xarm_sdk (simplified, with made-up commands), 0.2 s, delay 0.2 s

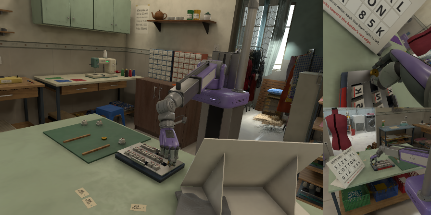R 728 314 59, 0 0 -100, 53 85 0, 18, tips 15 30 122, 24 62 122, 6 64 122, -8 29 64, -17 31 57. Base. Camera 1357 857 518, -68 -68 -27, -72 69 8
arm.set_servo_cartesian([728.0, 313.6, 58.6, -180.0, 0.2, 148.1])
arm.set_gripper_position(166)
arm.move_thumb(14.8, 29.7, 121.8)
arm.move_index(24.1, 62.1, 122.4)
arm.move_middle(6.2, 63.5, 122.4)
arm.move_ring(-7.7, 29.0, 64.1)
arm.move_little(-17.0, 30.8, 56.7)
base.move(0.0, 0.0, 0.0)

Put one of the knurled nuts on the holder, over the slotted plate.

arm.set_servo_cartesian([727.5, 313.8, 54.6, -180.0, 0.2, 148.1])
arm.set_gripper_position(29)
arm.move_thumb(15.1, 39.6, 118.9)
arm.move_index(22.8, 59.3, 121.8)
arm.move_middle(6.0, 57.4, 120.8)
arm.move_ring(-7.8, 28.7, 63.3)
arm.move_little(-16.5, 30.9, 57.6)
